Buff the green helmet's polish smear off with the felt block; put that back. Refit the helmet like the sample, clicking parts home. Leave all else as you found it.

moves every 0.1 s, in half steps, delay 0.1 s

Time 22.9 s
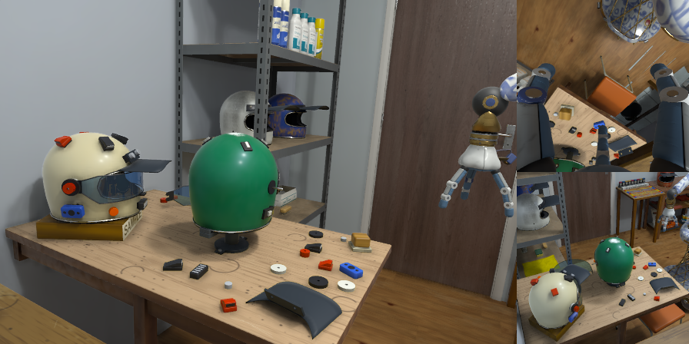C512 R639559472499600500468500405142t500418647i571541647m429541647e701458436

hold
R500496500
R500486500e500486500
R500472500e498470501
R500460500e498458501
R500450500e502456499
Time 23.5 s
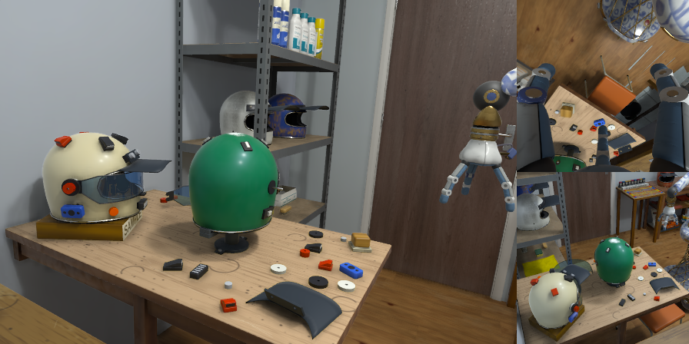C512 R639555472499600500468500405142t500418647i571541647m429541647e702455436

R500448500e504456498
R500450500e504458498
R500456500e502460499
R500460500e500460500
R500462500e498460501
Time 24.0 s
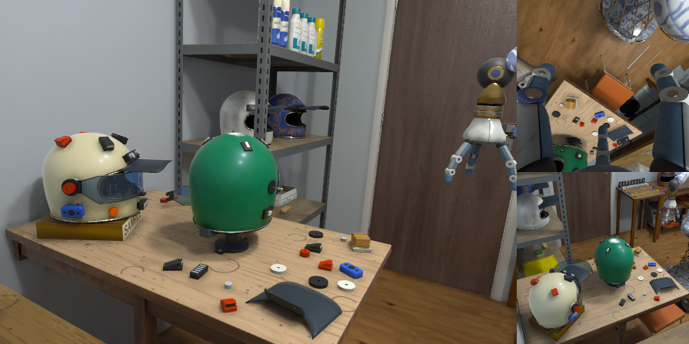C512 R639542472499600500468500405142t500418647i571541647m429541647e702443436

R500460500e498458501
R500458500e500458500
R500458500e500458500
R500458500e500458500
R501460502e498458501
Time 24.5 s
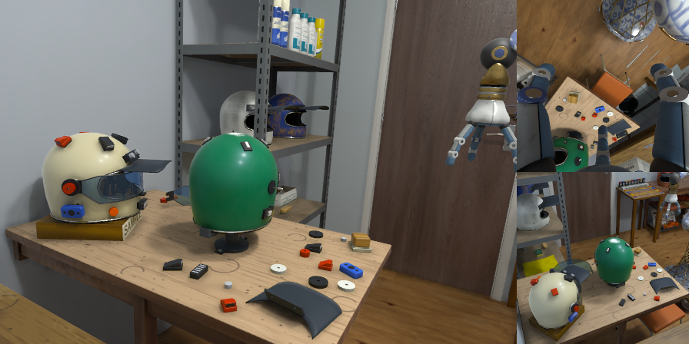C512 R639531472499600500468500405142t500418647i571541647m429541647e702432436

R501466502e496458502
R500476500e495464503
hold
hold
R500498500
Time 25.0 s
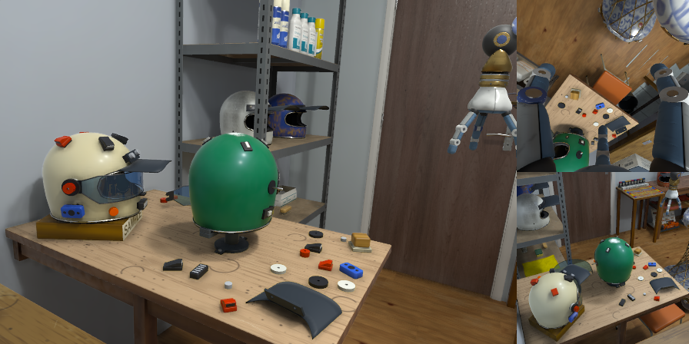C512 R639525472499600500468500405142t500418647i571541647m429541647e701423436

hold
hold
R497496493501504502500t500503500i498499500m502499500
R490492483500510504500t500508500i493496500m507496500
R474490468501520511500t500512500i490494500m510494500
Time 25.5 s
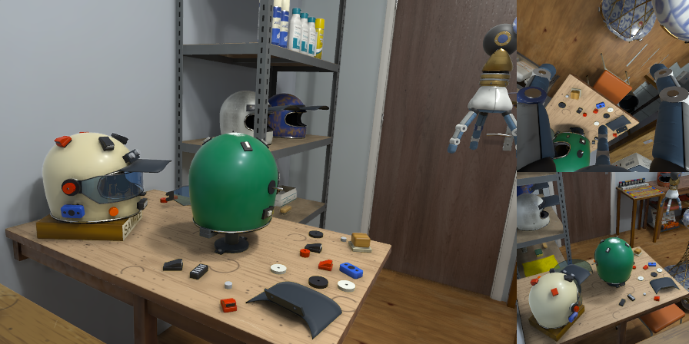C512 R639524471498600500466500406142t500420647i569540647m431540647e702423436

R458488458501528515500i493496500m507496500
R451486457500532518500t500507502i490494503m510494503
R451486461497530517500t500496500i500500499m500500499
R463486473498522514500t500498499i499500499m501500499
R477488484500512509500t500500498i501501498m499501498
